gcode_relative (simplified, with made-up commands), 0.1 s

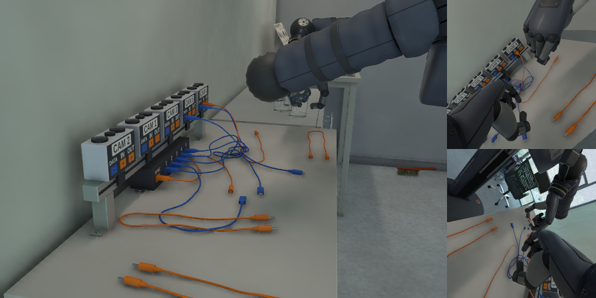R 521 -185 156, 25 32 -92, -66 75 8, 12, tips 17 28 106, 18 66 108, 7 44 74, -10 40 66, -22 39 60. L 420 -70 144, 5 -1 -100, -99 -16 -5, 10, tips 18 -29 106, 18 -65 107, 7 -44 74, -10 -40 66, -21 -39 60. Base. Camera -19 980 397, 52 -79 -31, -83 -55 1

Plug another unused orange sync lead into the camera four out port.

T1 G91 G1 X-6.0 Y8.1 Z-0.4 A2.2 B-1.4 C3.7 S12.2
T2 G91 G1 X-7.7 Y-9.8 Z-9.7 A-2.2 B-1.2 C5.3 S10.3
